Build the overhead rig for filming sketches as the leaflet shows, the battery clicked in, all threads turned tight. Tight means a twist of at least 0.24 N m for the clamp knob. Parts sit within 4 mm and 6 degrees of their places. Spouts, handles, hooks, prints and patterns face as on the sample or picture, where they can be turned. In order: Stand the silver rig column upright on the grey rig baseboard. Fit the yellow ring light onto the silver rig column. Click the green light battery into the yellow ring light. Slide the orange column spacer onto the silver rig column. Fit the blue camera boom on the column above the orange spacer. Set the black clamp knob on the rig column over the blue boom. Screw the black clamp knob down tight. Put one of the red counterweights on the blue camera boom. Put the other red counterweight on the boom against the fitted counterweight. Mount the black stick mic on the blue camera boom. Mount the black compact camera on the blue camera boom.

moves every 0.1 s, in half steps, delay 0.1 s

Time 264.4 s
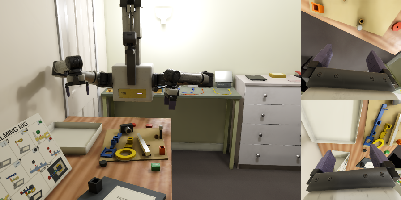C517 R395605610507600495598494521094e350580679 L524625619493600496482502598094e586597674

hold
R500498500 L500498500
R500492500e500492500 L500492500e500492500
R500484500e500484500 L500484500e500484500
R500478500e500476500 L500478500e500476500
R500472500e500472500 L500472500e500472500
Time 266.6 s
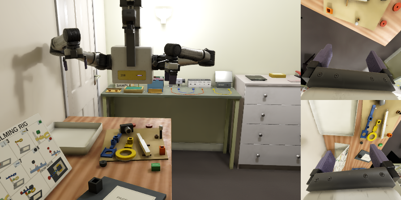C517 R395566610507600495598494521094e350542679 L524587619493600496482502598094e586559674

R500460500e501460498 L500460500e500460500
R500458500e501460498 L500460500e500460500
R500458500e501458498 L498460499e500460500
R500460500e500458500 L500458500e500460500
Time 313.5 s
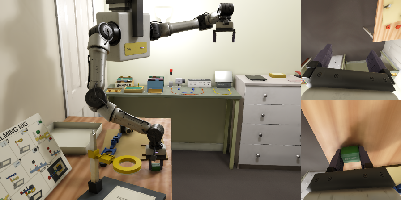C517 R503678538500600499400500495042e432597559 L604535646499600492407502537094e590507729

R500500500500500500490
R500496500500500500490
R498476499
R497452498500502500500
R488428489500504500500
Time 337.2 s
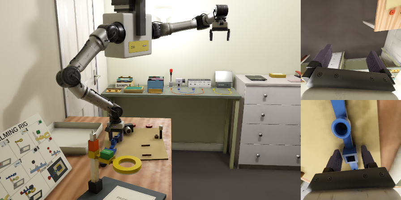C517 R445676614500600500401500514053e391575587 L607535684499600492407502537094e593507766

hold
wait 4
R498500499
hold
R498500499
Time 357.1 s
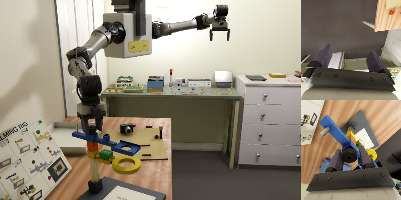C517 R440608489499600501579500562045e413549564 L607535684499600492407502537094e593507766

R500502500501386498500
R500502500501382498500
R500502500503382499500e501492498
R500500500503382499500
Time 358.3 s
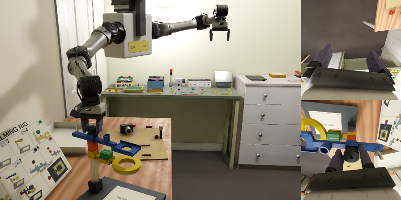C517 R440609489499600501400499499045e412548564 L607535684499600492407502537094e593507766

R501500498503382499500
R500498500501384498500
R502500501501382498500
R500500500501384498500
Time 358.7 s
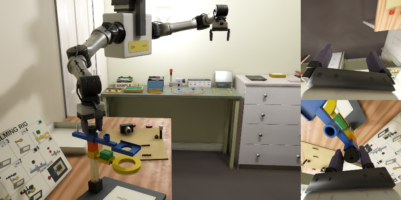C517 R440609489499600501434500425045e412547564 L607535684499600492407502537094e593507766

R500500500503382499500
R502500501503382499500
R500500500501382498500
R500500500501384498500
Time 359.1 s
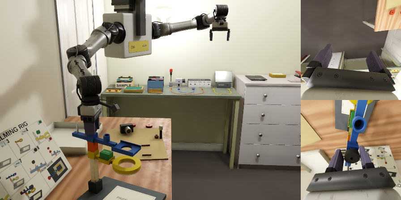C517 R440609489499600502512502401045e413547563 L607535684499600492407502537094e593507766

R500500500501384498500e498492499
R500500500501382498500
R498500499501382498500
R500502500501384498500
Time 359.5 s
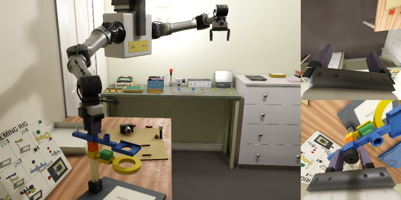C517 R440609489499600501582502442045e412546563 L607535684499600492407502537094e593507766

R502500501501384498500
R500500500501390498500
R498500499500428500500
R500500500
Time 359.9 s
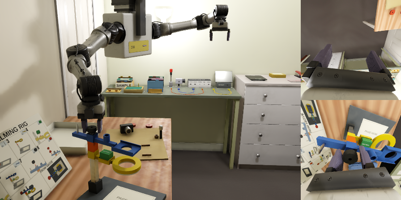C517 R440609489499600501599501517045e412546563 L607535684499600492407502537094e593507766

R500500500500496500500
hold
hold
R502500501500500500487
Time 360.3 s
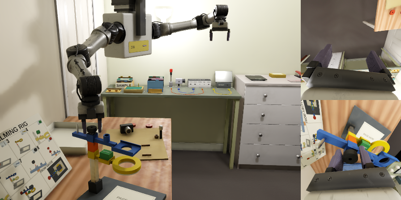C517 R440609489499600501598501522045e412546563 L607535684499600492407502537094e593507766

hold
hold
hold
hold
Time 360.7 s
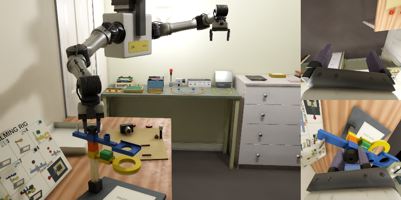C517 R440609489499600501598501522036e412546563 L607535684499600492407502537094e593507766

hold
R503500499500508500494
R503500499500546500500
R503500499499588502500
R503500499499612502500e502496501
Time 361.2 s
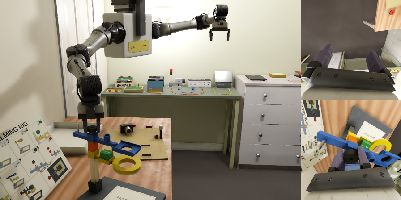C517 R440609489498600501600502501036e412546563 L607535684499600492407502537094e593507766

R500500500497618501500
R500500500497618501500
R500500500497618501500
R501500498497618501500
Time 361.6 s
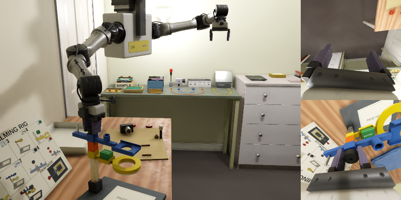C517 R440609489498600501568502427036e412546563 L607535684499600492407502537094e593507766

R501500498497618501500
R501500498497616501500
R500500500497618501500
R498500499497618501500e497498501
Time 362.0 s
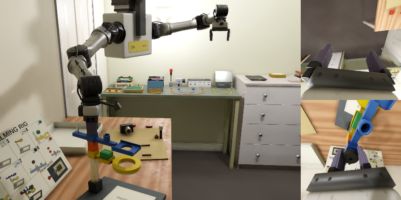C517 R440609489498600501492501400036e413547564 L607535684499600492407502537094e593507766

R498500499497618501500
R498500499497618501500
R500500500497616501500
R501500498497616501500
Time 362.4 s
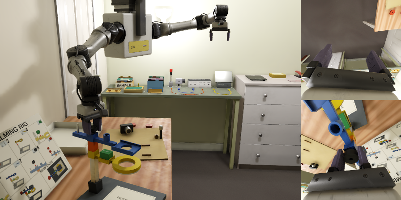C517 R440609489499600502420500440036e413547564 L607535684499600492407502537094e593507766

R501500498496618502500
R501500498496618502500
R500500500497616501500e496496499
R498500499497618501500
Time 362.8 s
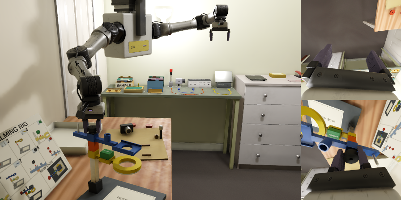C517 R440609489499600501402498519036e413548564 L607535684499600492407502537094e593507766

R500500500497618501500
R500500500499618502500
R501500498499616502500
R501500498499616502500
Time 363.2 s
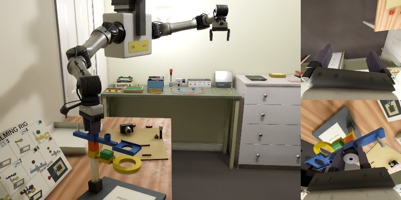C517 R440609489499600501448499586036e413548564 L607535684499600492407502537094e593507766

R501500498499618502500
R501500498499618502500
R503500499499618502500e501498498
R503500499499618502500
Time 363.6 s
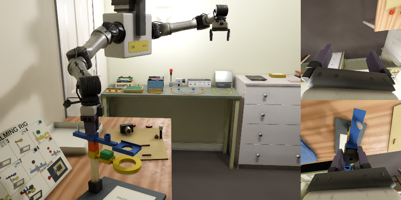C517 R440609489499600501528499596036e412549564 L607535684499600492407502537094e593507766

R503500499499610502500
R503500499499570502500
R503500499500528500500
hold
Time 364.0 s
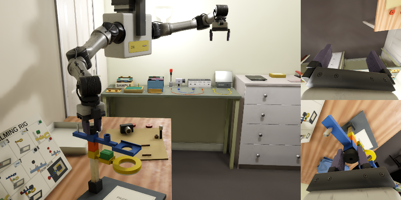C517 R440609489499600501579500561036e412549564 L607535684499600492407502537094e593507766

hold
R503500499500500500510
R503500499500498500509
R503500499500498500500
hold
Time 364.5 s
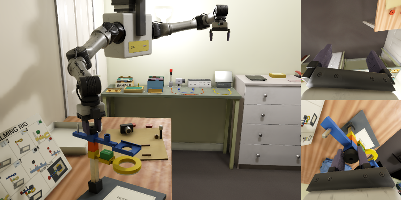C517 R440609489499600501580500561043e413549564 L607535684499600492407502537094e593507766

hold
hold
R500500500500492500500
R500500500500454500500
R500500500501412498500
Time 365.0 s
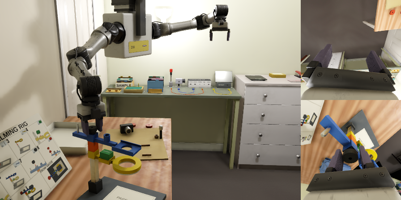C517 R440609489499600501576500565045e413549564 L607535684499600492407502537094e593507766

R500500500503388499500
R500500500503382499500
R500500500501382498500
R500500500501382498500
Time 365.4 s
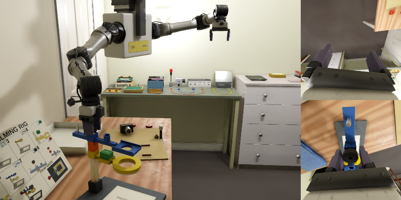C517 R440609489499600501509499600045e413549564 L607535684499600492407502537094e593507766

R500500500501382498500e498492499
R500500500501384498500
R498500499501384498500
R500500500503382499500
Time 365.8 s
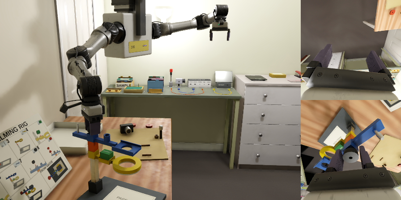C517 R440609489499600501432499573045e412548564 L607535684499600492407502537094e593507766

R502500501503382499500
R500500500501382498500
R498500499501384498500
R500500500501384498500
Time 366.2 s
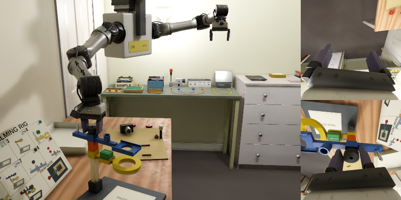C517 R440609489499600501400499498045e413548564 L607535684499600492407502537094e593507766

R500500500501382498500e497492498
R500500500501382498500
R498498499501382498500
R502500501503384499500
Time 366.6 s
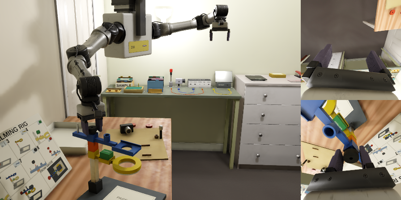C517 R440609489499600501434500425045e412547564 L607535684499600492407502537094e593507766

R500502500502382501500
R500500500500382500500
R500500500501382498500
R500500500501384498500
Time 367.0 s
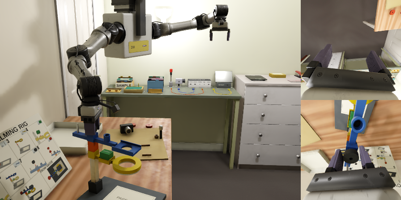C517 R440609489498600501512501401045e412547564 L607535684499600492407502537094e593507766

R502500501501384498500
R500500500503384499500e501490498
R500500500503382499500
R501498498501382498500
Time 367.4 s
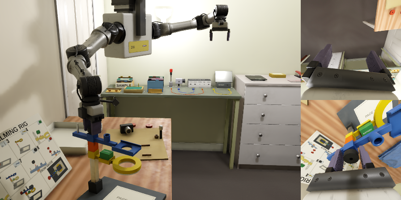C517 R440609489498600501581502442045e413546563 L607535684499600492407502537094e593507766

R500500500501384498500
R498500499501392498500
R500500500501428498500
hold
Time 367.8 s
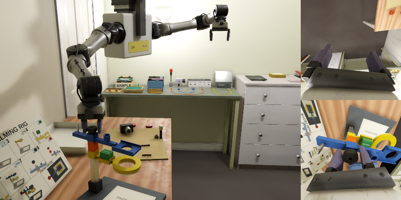C517 R440609489499600501599501517045e412546563 L607535684499600492407502537094e593507766

hold
R500500500500500500500
hold
hold
R500500500500500500487
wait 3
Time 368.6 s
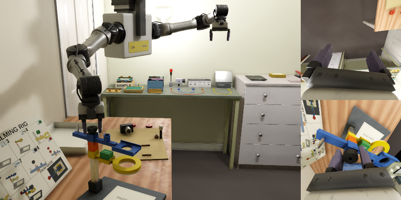C517 R440609489499600501597501522045e412546563 L607535684499600492407502537094e593507766

hold
hold
R500500500500508500500
R500500500499548502500
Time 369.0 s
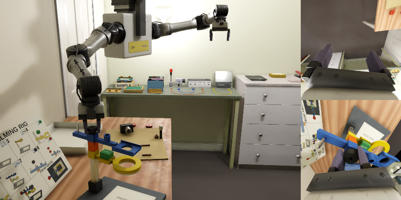C517 R440609489499600501597501522036e412546563 L607535684499600492407502537094e593507766

R500500500499590502495
R501500498499612502500
R501500498499616502500
R500500500499618502500
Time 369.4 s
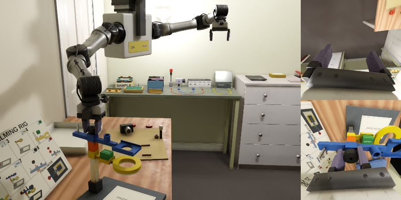C517 R440609489499600501592502461036e413546563 L607535684499600492407502537094e593507766

R500500500499616502500
R500500500499616502500e500494500
R500500500499618502500
R500500500497618501500
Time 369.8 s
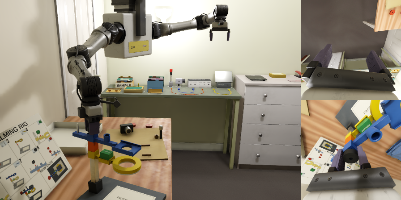C517 R440609489498600501533502406036e413546563 L607535684499600492407502537094e593507766

R500500500497618501500
R500500500497616501500
R500500500497618501500
R500500500497618501500
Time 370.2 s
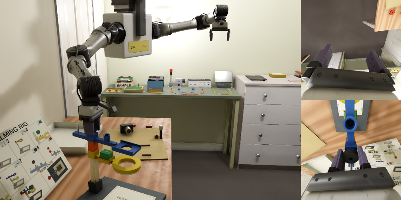C517 R440609489498600501452500412036e412547564 L607535684499600492407502537094e593507766

R501500498497618501500
R501500498497618501500
R501500498497616501500
R500500500497616501500e498496499
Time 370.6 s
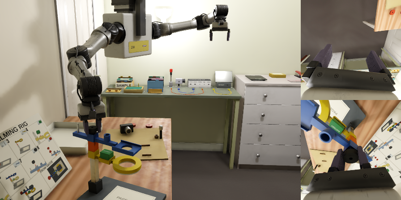C517 R440609489498600501403498477036e413548564 L607535684499600492407502537094e593507766

R500500500497618501500
R500500500497618501500
R501500498497618501500
R501500498497618501500
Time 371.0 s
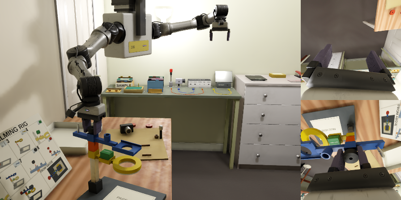C517 R440609489498600501418498557036e413548564 L607535684499600492407502537094e593507766

R501500498497618501500
R501500498497616501500
R501500498497616501500
R501500498497618501500e498498499
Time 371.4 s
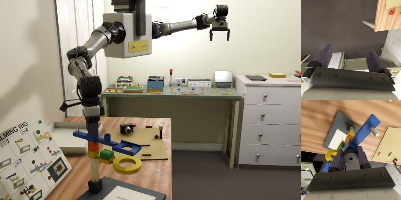C517 R440609489499600501487498599036e413549564 L607535684499600492407502537094e593507766

R501500498497618501500
R501500498497618501500
R501500498499610502500
R501500498499570502500
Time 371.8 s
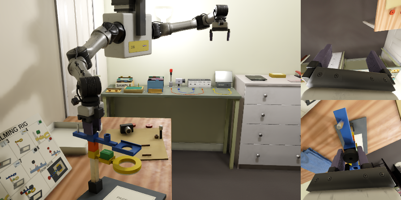C517 R440609489499600501565500576036e413549564 L607535684499600492407502537094e593507766

R501500498499528502500
hold
hold
R500500500499500502510
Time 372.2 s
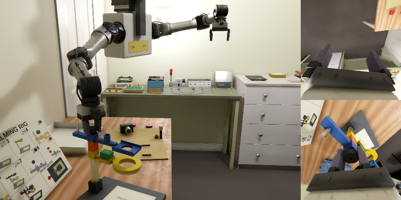C517 R440609489499600501580500560036e413549564 L607535684499600492407502537094e593507766

R500500500499500502509
hold
hold
R500500500500492500500
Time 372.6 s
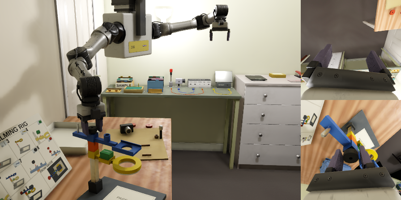C517 R440609489498600501580501560045e413549564 L607535684499600492407502537094e593507766

R500500500501452498500
R500500500501410498500
R500500500501388498500
R500500500501384498500
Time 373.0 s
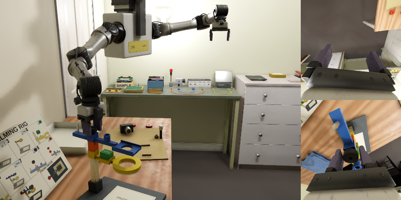C517 R440609489499600501539499592045e413549564 L607535684499600492407502537094e593507766

R500500500501382498500e498490496
R500500500500382500500
R498500499500384500500
R500500500503384499500
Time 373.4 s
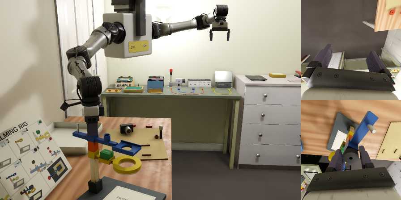C517 R440609489499600500458499591045e412548564 L607535684499600492407502537094e593507766

R500500500503382499500
R500500500503382499500
R500500500501382498500
R500500500501382498500
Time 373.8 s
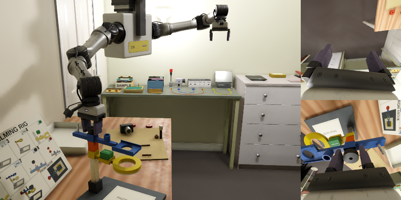C517 R440609489498600501408498539045e413548564 L607535684499600492407502537094e593507766

R500500500501384498500
R500500500503384499500
R500500500503384499500
R500500500501382498500e499492497
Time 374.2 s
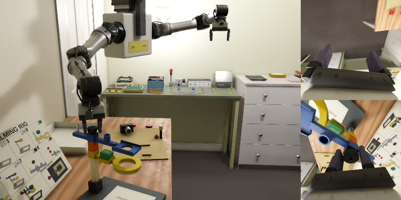C517 R440609489499600501414499449045e413548564 L607535684499600492407502537094e593507766

R500500500501382498500
R500498500501382498500
R502500501503384499500
R500500500503384499500
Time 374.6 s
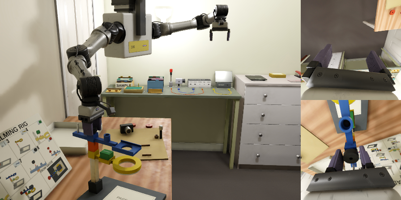C517 R440609489499600501480501402045e413547564 L607535684499600492407502537094e593507766

R500500500501382498500
R500500500501382498500
R498500499501384498500
R500500500501384498500
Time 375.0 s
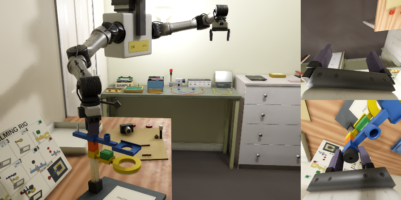C517 R440609489499600501560502420045e413547564 L607535684499600492407502537094e593507766

R500500500501382498500
R500500500501382498500e498494499
R500500500501382498500
R498500499500390500500
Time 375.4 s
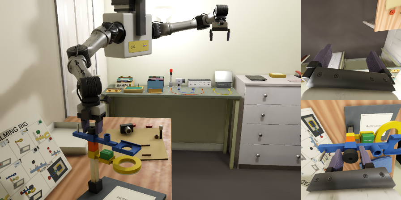C517 R440609489499600501600501491045e413546563 L607535684499600492407502537094e593507766

R500500500500430500500
R502502501500472500500
R500500500
hold
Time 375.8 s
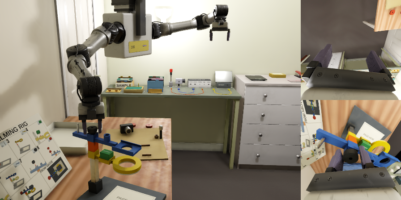C517 R440609489498600501597501522045e412546563 L607535684499600492407502537094e593507766

R500500500500502500488
R500500500
hold
hold
R500500500500506500495
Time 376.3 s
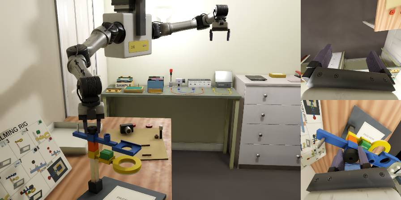C517 R440609489498600501598501522035e412546563 L607535684499600492407502537094e593507766

R500500500500542500500
R500500500500582500500
R500500500500606500500
R502500501497610501500e498498499
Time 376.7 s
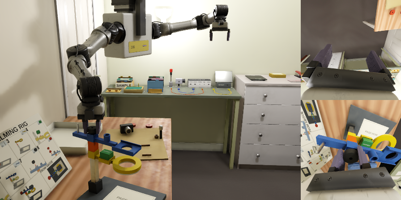C517 R440609489498600501599502484035e413547563 L607535684499600492407502537094e593507766

R502500501497610501500
R501500498498608499500
R501500498498610499500
R501500498497610501500
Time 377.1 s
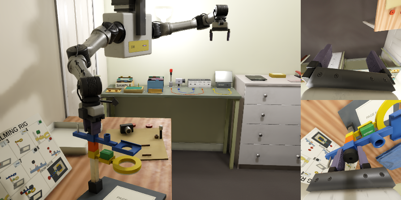C517 R440609489498600501559502419035e413547564 L607535684499600492407502537094e593506766

R500500500497610501500
R501500498497610501500e497496501
R501500498497608501500
R501500498497608501500
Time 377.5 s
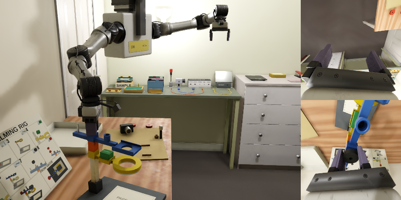C517 R440610489498600502484501401035e413547563 L607535684499600492407502537094e593507766

R500500500497610501500
R500500500497610501500
R501500498497610501500
R501500498497610501500
